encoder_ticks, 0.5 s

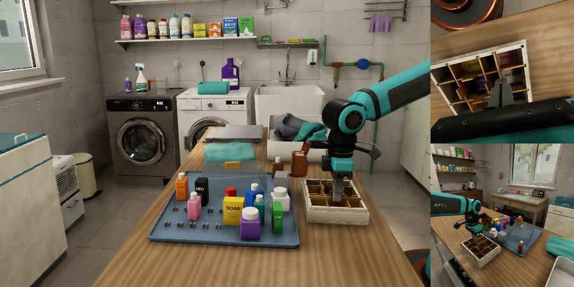R joints -30 -10 118 0 71 23, 476 244 874, 0 0 -100, -13 99 0, 2. Base. Camera 541 1150 1293, 28 -91 -29, -96 -29 -3
1701,1939,3396,2047,2855,2313,2,0,0,2048

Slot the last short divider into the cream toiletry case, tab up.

1701,1942,3404,2047,2843,2313,0,0,0,2048
